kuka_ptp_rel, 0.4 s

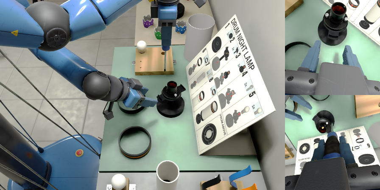R joints -36 48 56 0 -104 -140, 574 143 1098, 0 0 -100, 7 100 0, 30. L joints -40 6 81 -44 -74 79, 512 47 925, 61 36 -71, 51 -86 0, 50. Torso joints 832. Base. Camera 525 -444 1554, -4 62 -78, 100 1 -5

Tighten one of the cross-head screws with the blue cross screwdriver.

R: PTP_REL {A1 1.52, A2 -0.56, A3 -0.61, A4 0.53, A5 0.74, A6 0.04}
R: GRIP(20.2)
L: PTP_REL {A1 2.76, A2 1.88, A3 -6.04, A4 -0.59, A5 4.88, A6 0.99}
